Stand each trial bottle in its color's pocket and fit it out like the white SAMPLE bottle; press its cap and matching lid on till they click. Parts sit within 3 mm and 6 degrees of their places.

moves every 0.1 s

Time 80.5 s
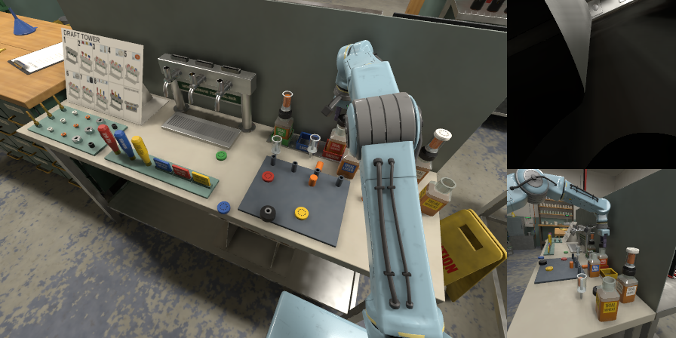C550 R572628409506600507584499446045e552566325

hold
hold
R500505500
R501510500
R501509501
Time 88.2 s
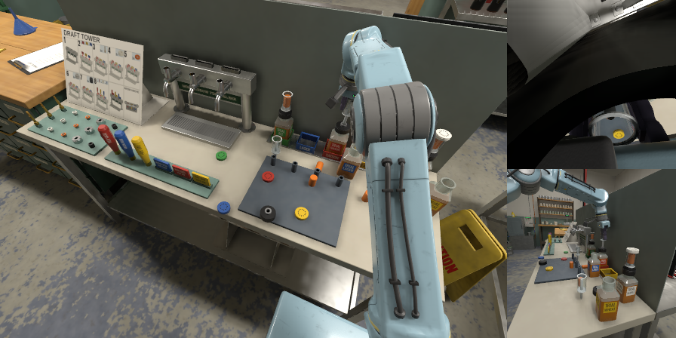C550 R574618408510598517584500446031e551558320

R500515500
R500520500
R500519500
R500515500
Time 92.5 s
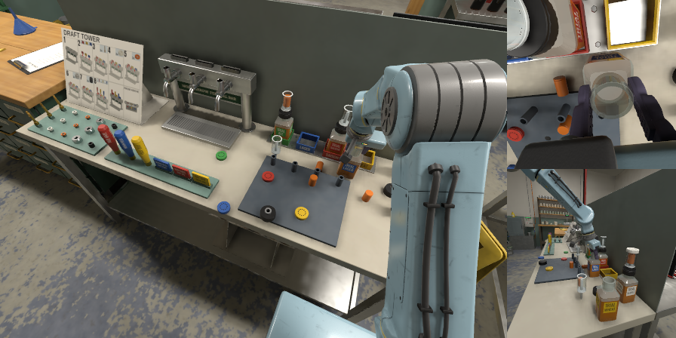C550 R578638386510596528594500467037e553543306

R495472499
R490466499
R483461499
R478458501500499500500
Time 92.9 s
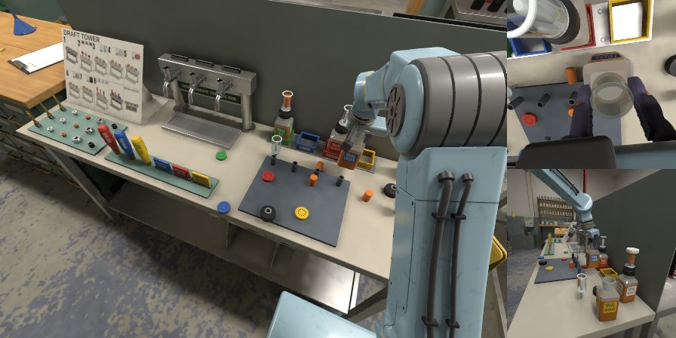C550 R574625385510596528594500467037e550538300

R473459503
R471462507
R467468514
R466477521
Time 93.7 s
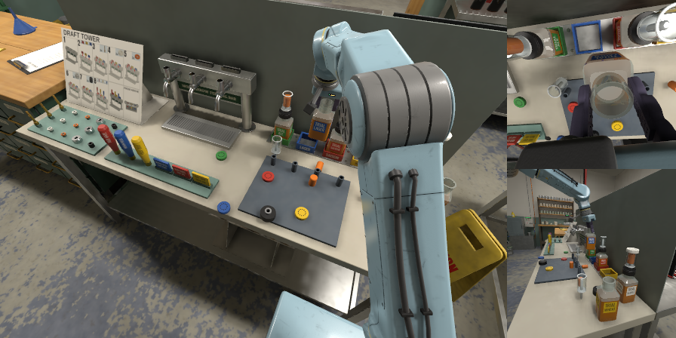C550 R550612403509596528595500469037e540547308

R495533531
R498534529
R500529523
R501521516500499500500
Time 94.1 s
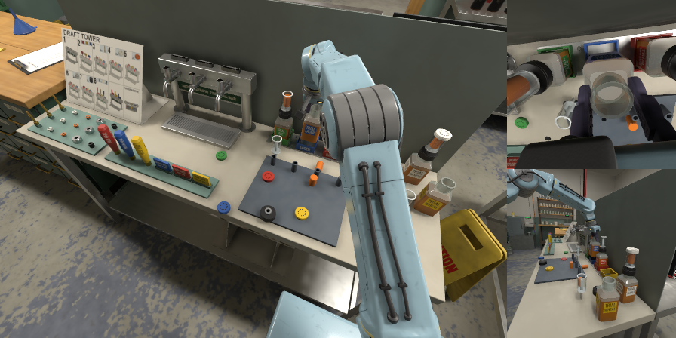C550 R549626415509596528595500469037e540561320

R502511508
hold
hold
hold
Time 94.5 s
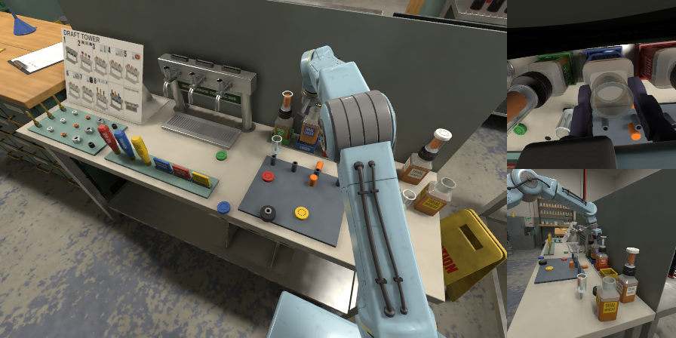C550 R549629417509596528595500470037e541564323

R500502500
R499505499
R499507499
R500508500
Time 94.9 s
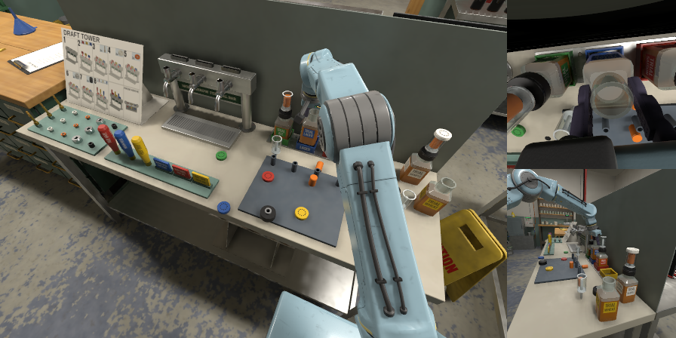C550 R549631417509596528595500469037e540564323

R500511500
R500514500
R500513499
R500510500
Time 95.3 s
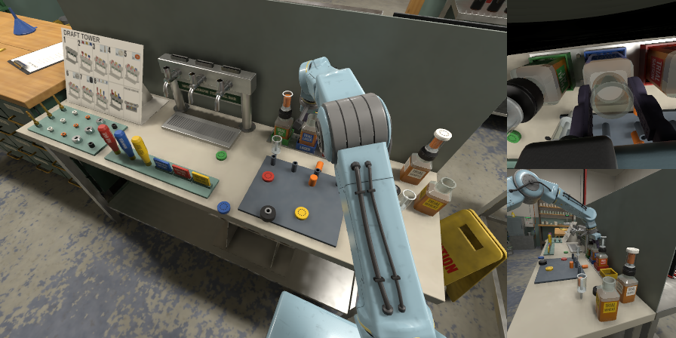C550 R549637417509596528595500470037e540566324

R500505500
hold
hold
R500500500500500500510
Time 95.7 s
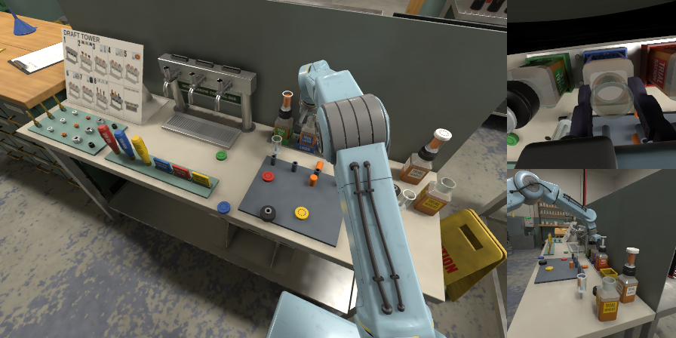C550 R549638417509596528595500469037e540566324

R500500500500500500508
hold
hold
hold
R499496498
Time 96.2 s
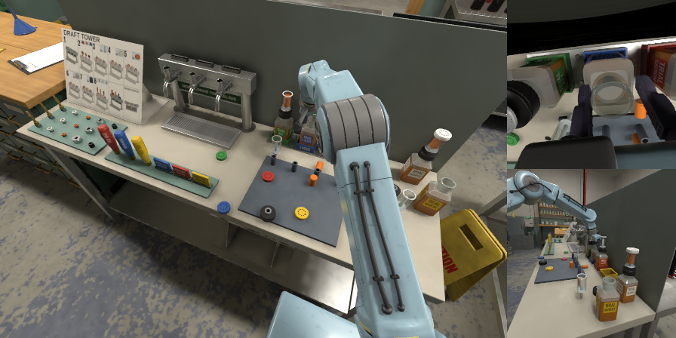C550 R549638417509596528595500469045e540566324

R497490497
R497483496
R498480493500500500507
R504478483499501500500
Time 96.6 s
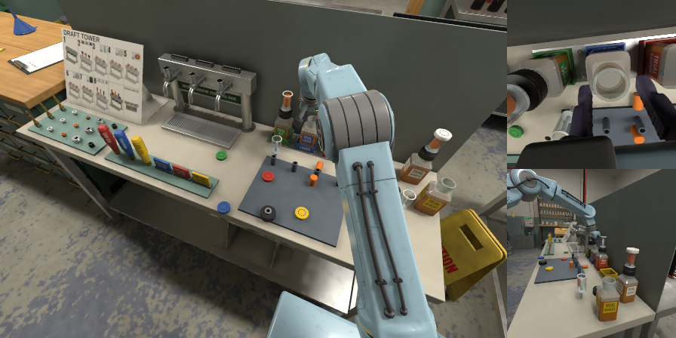C550 R548632415509596528595500469048e540562322

R512479473498502500500e500472479
R522482467498502501500e505468476
R529487463497502501500
R534492462497502501500
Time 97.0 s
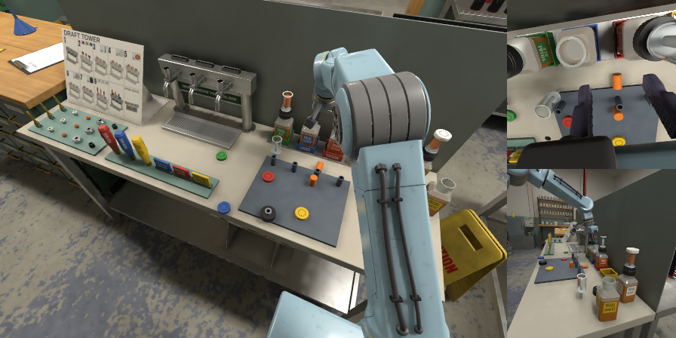C550 R555625404508596526594501467052e542549312

R534495463497502501500
R536497464497502501500
R537498465497502501500
R538499465497502500500
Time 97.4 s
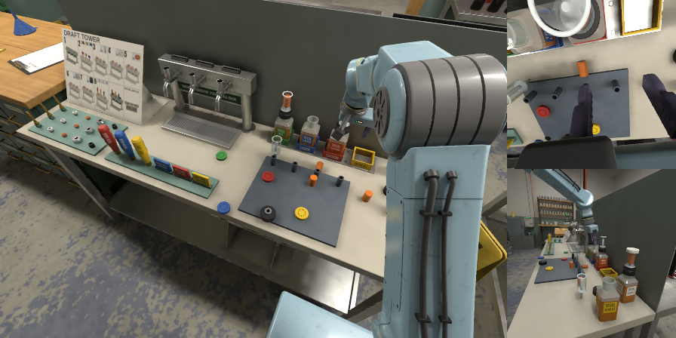C550 R570623388508597522593501464052e550540302

R538500466497502500500
R538501467497502501500
R539502467498502501500
R540502467498502501500
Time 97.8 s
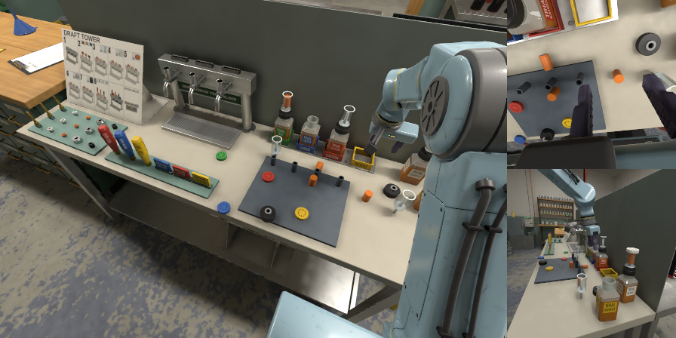C550 R588623371507598518592500461052e558534295

R540503469497502501500
R541505470497502501500
R540505471497502501500
R541506472497502501500
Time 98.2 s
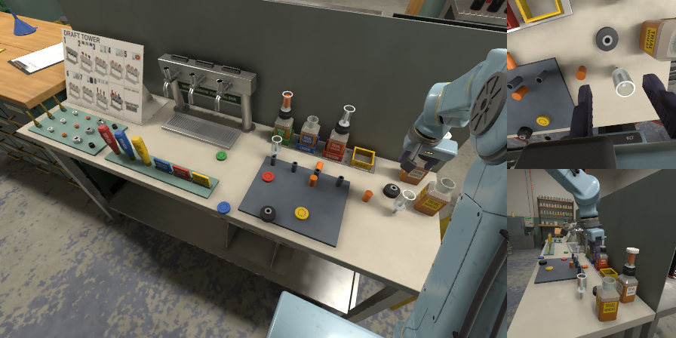C550 R606625358506599514591500458052e566532291

R543508474497502501500
R543510479498502501500
R541511486498502501500
R531511497498502500500
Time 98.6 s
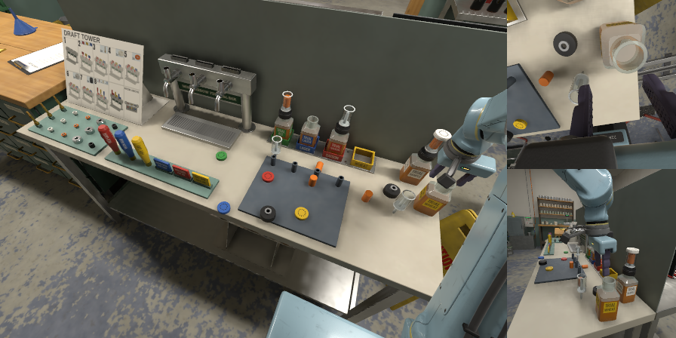C550 R622628349505599511590500456052e576534291

R520511506e510513516
R509506507499501500500
R503502503
hold
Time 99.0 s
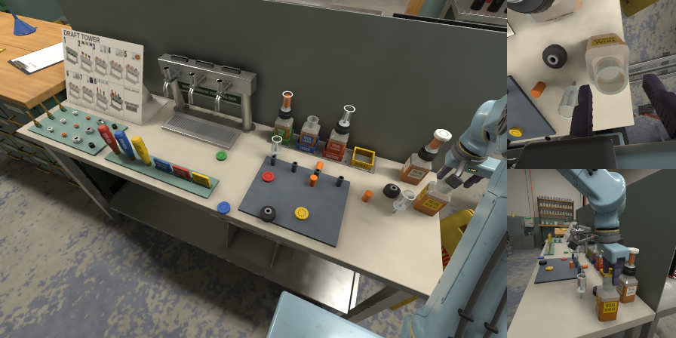C550 R630632350504600508589500454052e579538296

hold
R501509501
R501518501
R501520501
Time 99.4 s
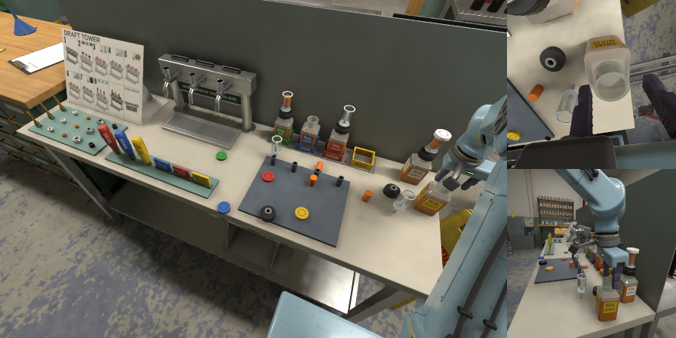C550 R630636351505600508589500454052e580539297

R501516500500500500472
R502509500
R502503500
hold
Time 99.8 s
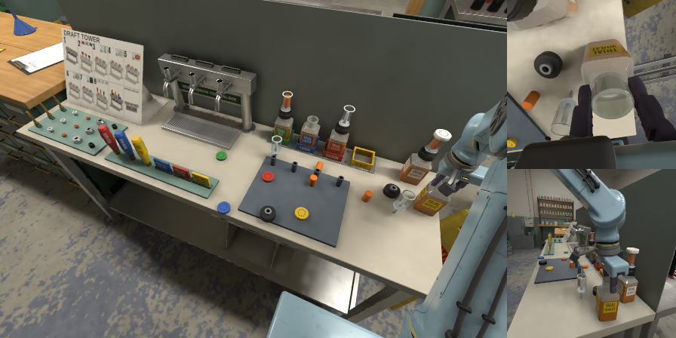C550 R631640351505600508589500454037e582541299

hold
R500492500
R498484501
R491478506500499500500
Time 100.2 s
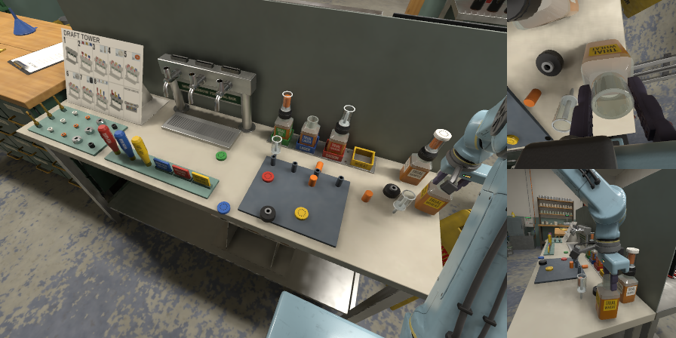C550 R630637351504600508589500454037e581540298

R482478513500498500500
R473481522500497500500
R467484527500497500500
R464488531500497500500
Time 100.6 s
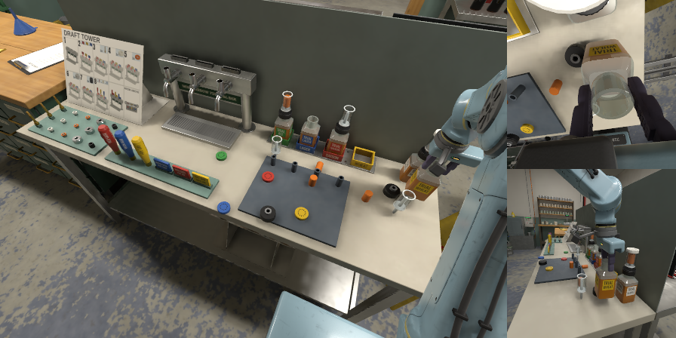C550 R620629359504600509591500458037e574538298

R464491531500497500500
R465494533501497500500
R467495535501497500500
R468497537500497500500
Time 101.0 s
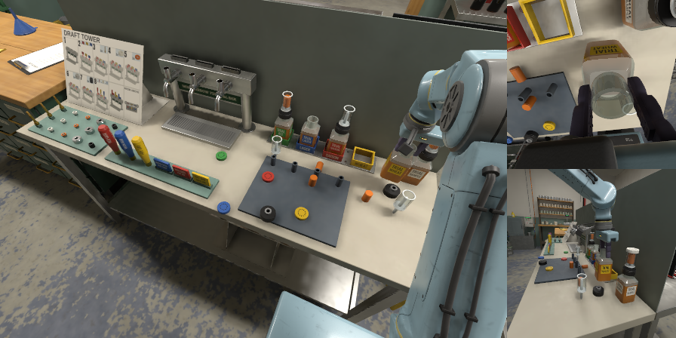C550 R605626374503600509592500462037e568541303

R471500539500497500500
R478503539500497500500
R484505539500498500500
R493507532500498500500
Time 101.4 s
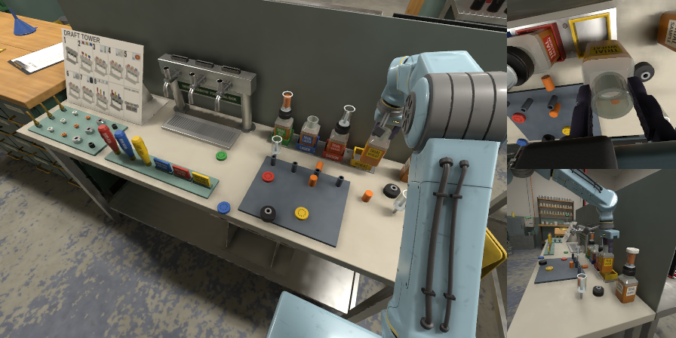C550 R595627391503600509594500465037e565551314

R499507524
R503503512
hold
hold
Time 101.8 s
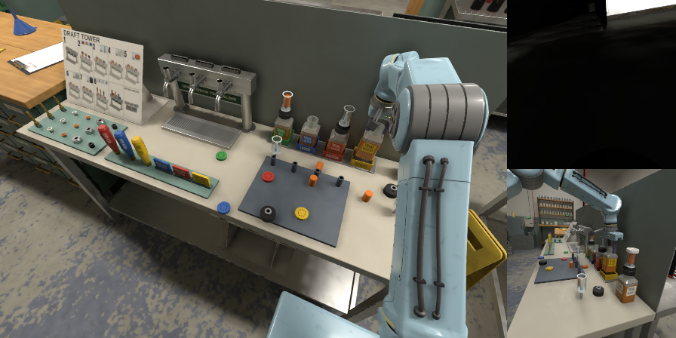C550 R595629397503600509594500467037e566557318

hold
R500501499500497499500
R500502499501496499500
R500502499501497499500
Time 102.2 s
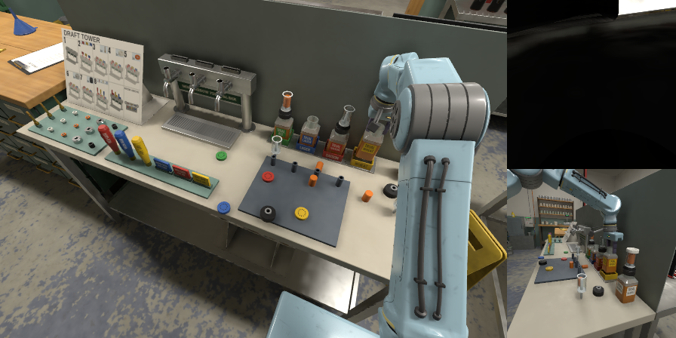C550 R595630397503599510595500470037e566556318

R500503499
R500505500
R500508500
R500512500
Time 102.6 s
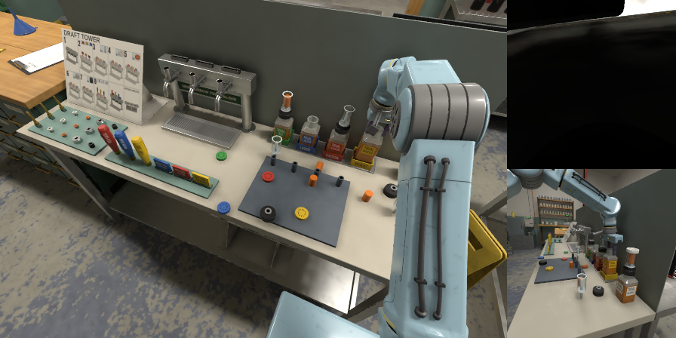C550 R595633397503599510596500471037e566557319

R500514500e497506505
R500514500
R500510500
hold
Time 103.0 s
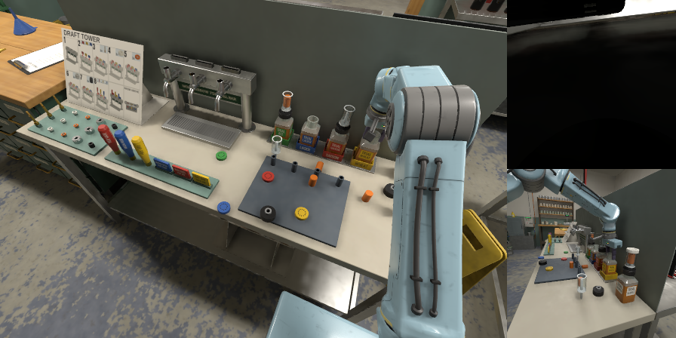C550 R595638397503599510596500471037e565559320

R500501500
R500500500
hold
R500501500500500500510
R500501500500500500509
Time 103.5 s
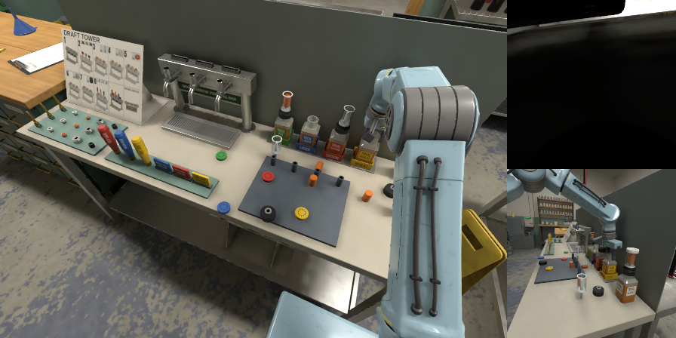C550 R595638397503599510596500471037e565559320

hold
hold
R500499500
R499495500
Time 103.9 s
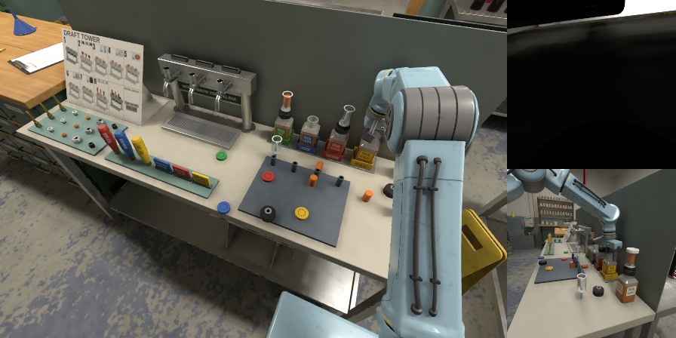C550 R595639397503599510596500471046e565559320

R498490499
R497484499
R499480497500500500505
R502478490500501500500
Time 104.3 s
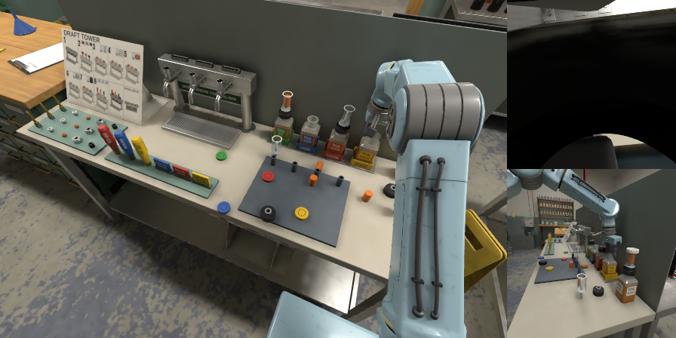C550 R594633397503599510596500471046e564556318

R506479481500503500508
R511492470499503500500
R515508463499503500505
R517520462500503500500
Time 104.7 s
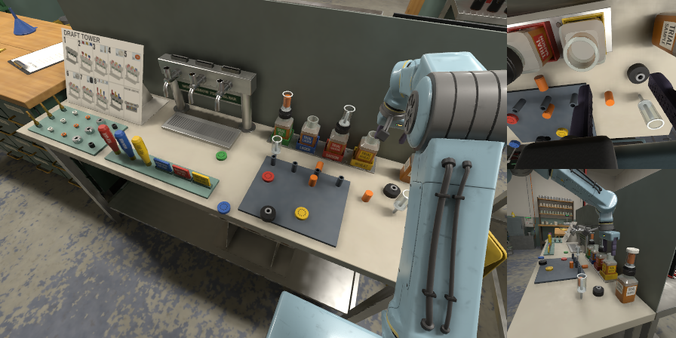C550 R598629385504599509594499467061e565547310

R516526464500504500500
R515531467500504501500
R514533470500503500500
R512535475500503500500
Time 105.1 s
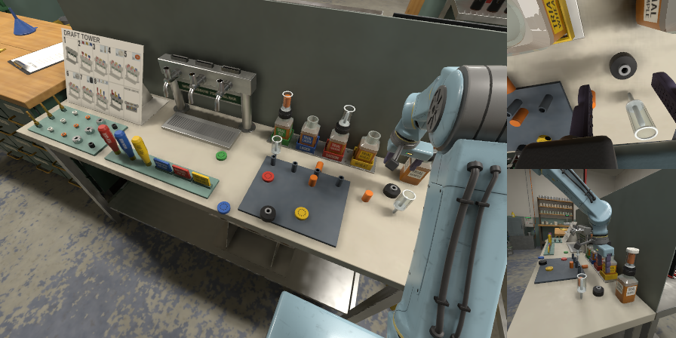C550 R605642370504599510592500462061e569544307

R508536480499503500500
R506531487499503500500
R502524493500502500500
R501513498
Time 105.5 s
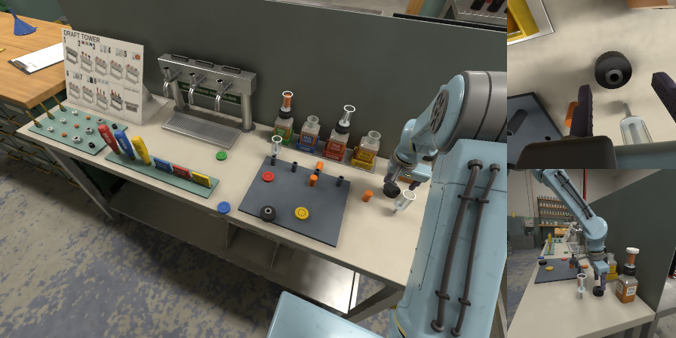C550 R607655364504600509591500458061e572548309

hold
R500500500
hold
R500501500
R500509501
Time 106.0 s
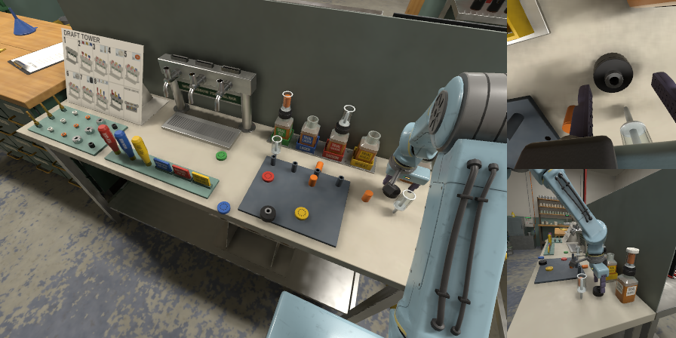C550 R607656364504599509591500458061e573548310

R501518502
R502520502
R502516501500500500472
R501509500
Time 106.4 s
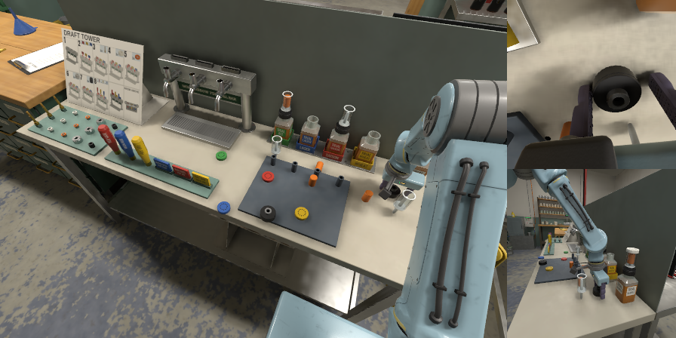C550 R608664364504600509591500458053e575553313

R501503500
hold
hold
hold
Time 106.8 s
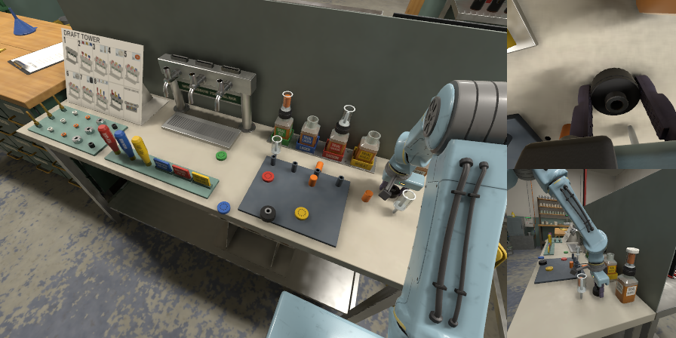C550 R608664364504600509591500458044e575553314

R500492500
R500482500
R496472503
R492465508
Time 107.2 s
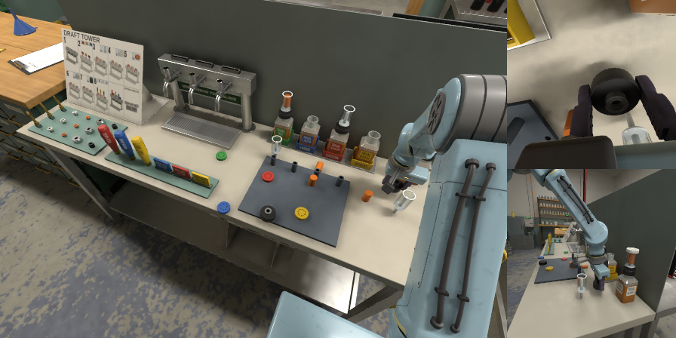C550 R607655365504599509591500458044e573549311

R487459514e480486490
R483455519
R480455523500499500500
R482457526
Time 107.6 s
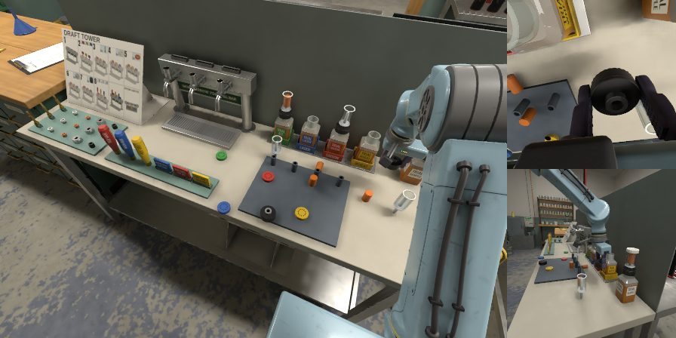C550 R601639372504599509591500458044e565544307

R482461531
R482467536
R487481541500499500500
R493495542
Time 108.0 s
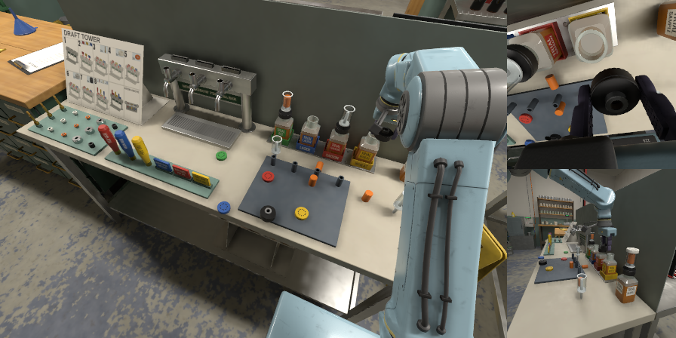C550 R594624390504599509591500459044e562548311

R499506532
R502509519
R502508510
R501507505
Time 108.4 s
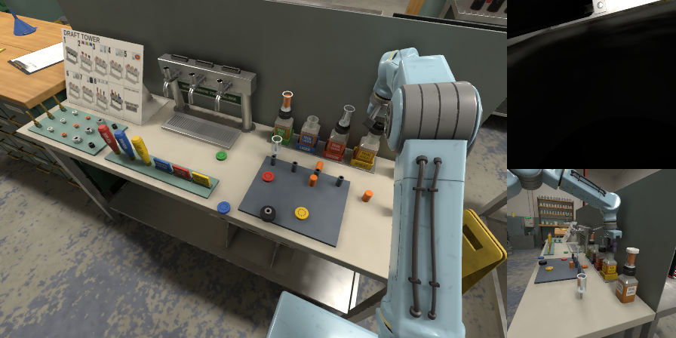C550 R594628398504599509591500460044e563556319

R501504501
hold
R500500500
hold
R500501500
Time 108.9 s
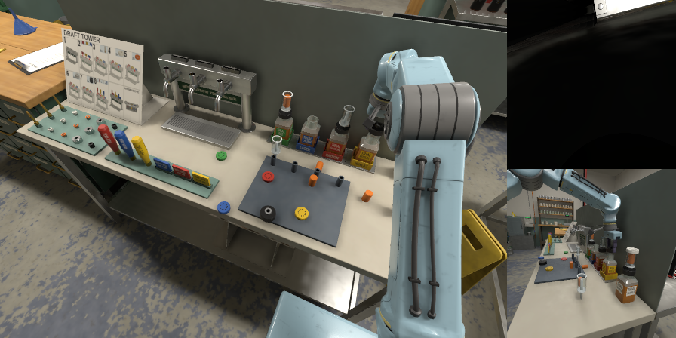C550 R594628398504599509591500460044e564557319

R500505500
R501509500
R501508500
R500505500
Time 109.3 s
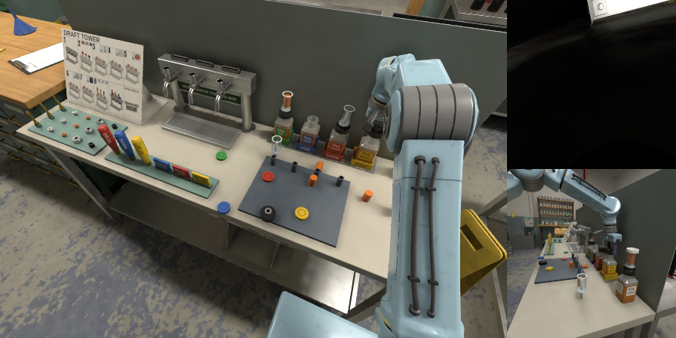C550 R594631398504599509591500460044e564558320

R500504500
R500505500
hold
hold
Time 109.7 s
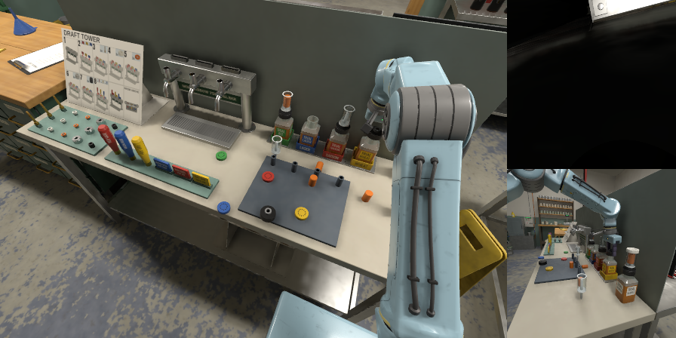C550 R594633398504599509591500460044e564558320

hold
R500506500
R500512500
R500514500
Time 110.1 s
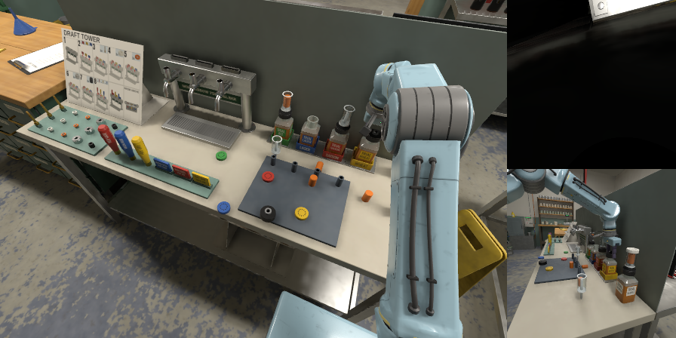C550 R594635398504599509591500459044e564559321

R500511500
R500511500
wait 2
R500506500
R500502500499500501510
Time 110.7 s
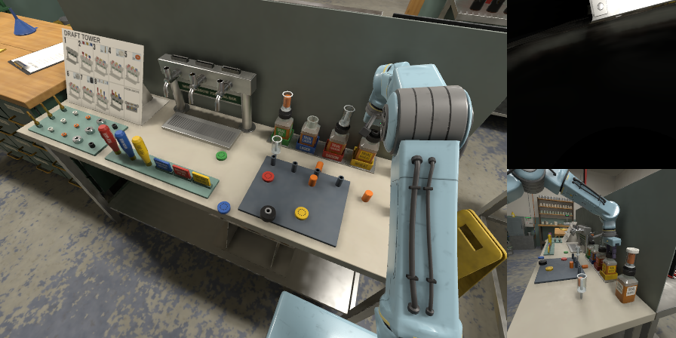C550 R594636398505599510591500460044e564559321

R500501500500500501509
R500501500500500500500
hold
R500497500
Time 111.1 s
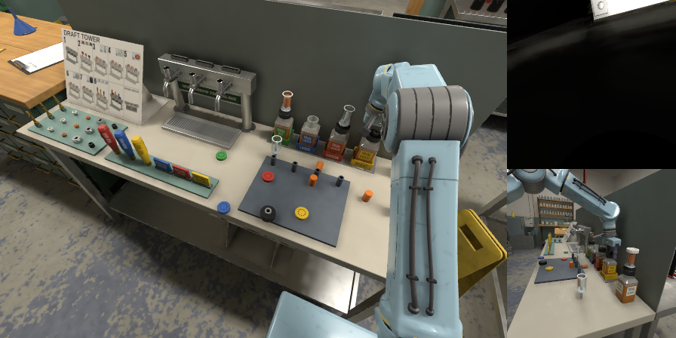C550 R594636398504599509591500460054e564559321

R499489500
R495480497500500500508
R483481489501500500500
R469487480502501499500
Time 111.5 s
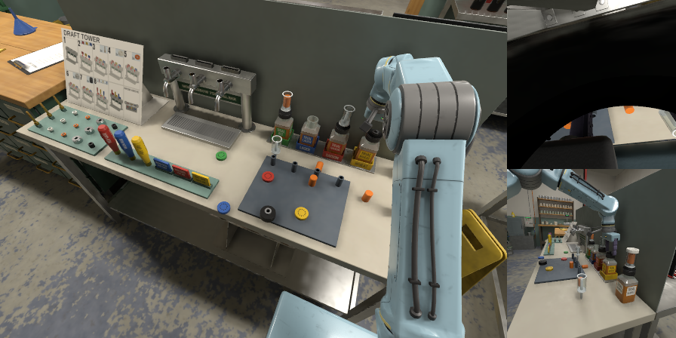C550 R591630396504599510591500459062e561555317

R459495474502501499500
R456500471502501499500
R455503470502501499500
R455504470503501499500e470480474
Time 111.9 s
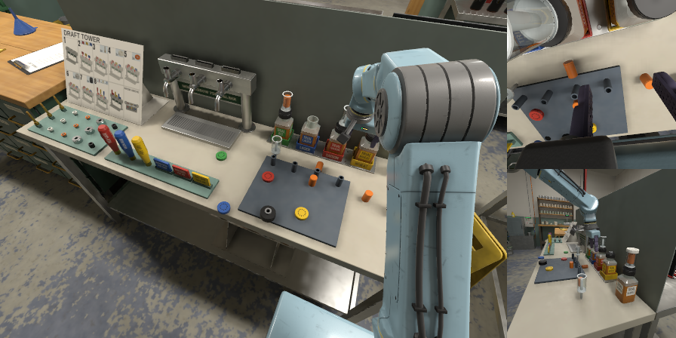C550 R572629384506599513591500458062e550543306

R455507470502501499500
R454508470502501499500
R455508471502501499500
R455509471502501498500
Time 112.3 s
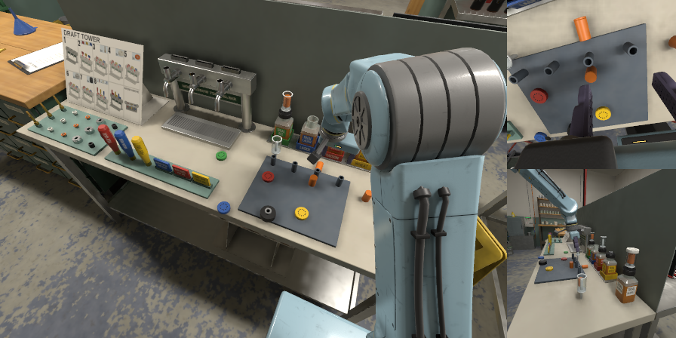C550 R555632373508598517590500457062e538536295

R454510471502501498500
R455511472502501499500
R456512471502501499500
R456513471502501499500
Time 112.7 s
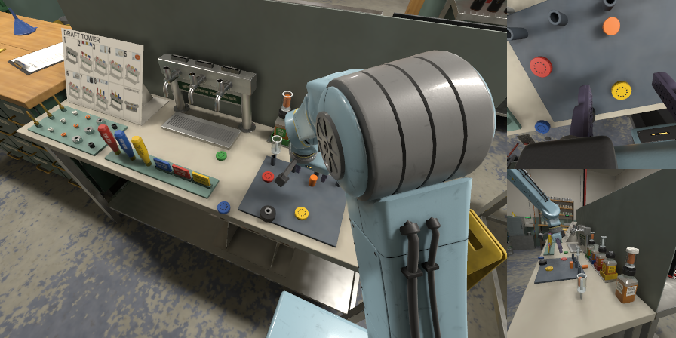C550 R533637359511597520589500455062e527534286

R456515472503501499500
R457518472503501499500
R459521473502501498500
R463523477502501499500
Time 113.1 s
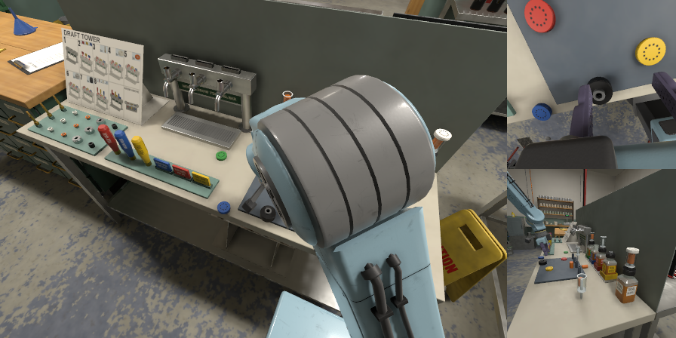C550 R514644347513596524588500453062e514535278

R472524483502501499500
R483522489
R493513495
hold
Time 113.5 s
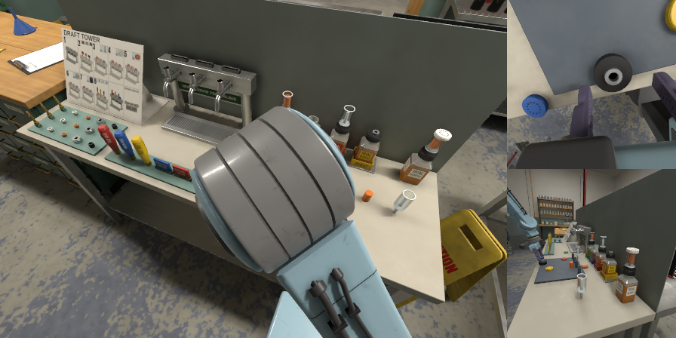C550 R506653341514596526588500452062e504540277

hold
hold
R502509503
R503518505
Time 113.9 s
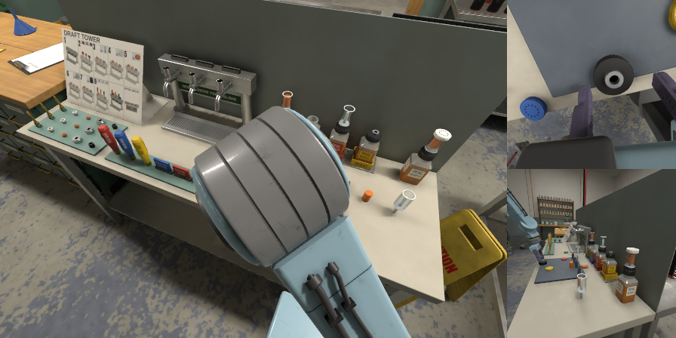C550 R507655342514596526588500452062e504541278

R504520506
R503516505500500500471
R502509502
R502503500
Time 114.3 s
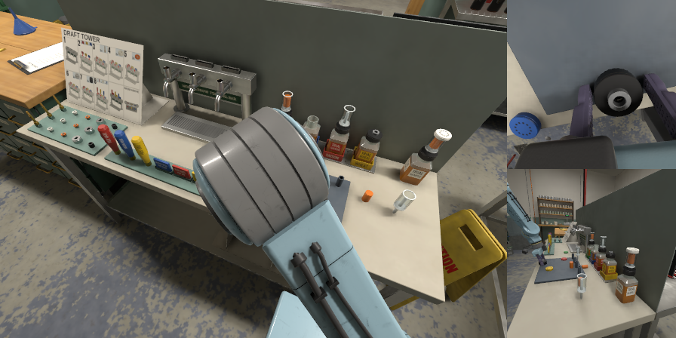C550 R508661343514596526588500452047e503545284

hold
hold
hold
hold
